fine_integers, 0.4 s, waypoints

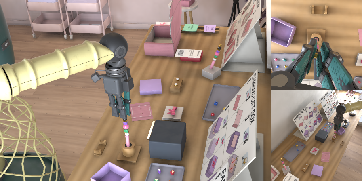R 748 -319 185, 0 0 -100, 33 95 0, 12. Camera 1055 -1343 945, -20 82 -54, 98 19 -8
74836,-31887,18488,5197,30960,-41,1182

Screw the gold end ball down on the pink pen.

74966,-31607,18274,9802,29828,-24,1015
